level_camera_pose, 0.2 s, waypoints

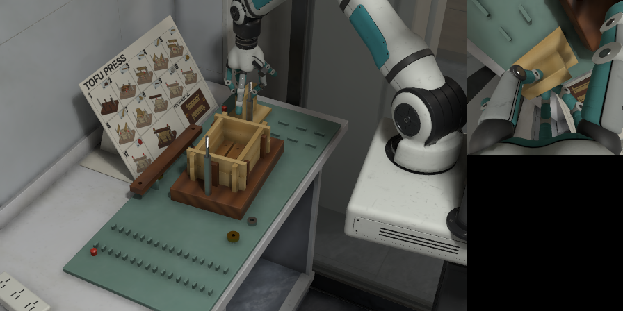R 36 1089 1704, 0 100 0, -88 0 47, 21, tips 0 -19 146, 110 -36 131, 9 15 146, -9 15 146, -109 -36 132. Base. Camera 1960, 0 61 79, 100 0 0
R509772676500600500412500547021t500500500i500500500m500500500r500500500l500500500 B500500500

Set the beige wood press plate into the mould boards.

R509771676500600500412500547004t500527482i494502505m489480486r512479485l507502506
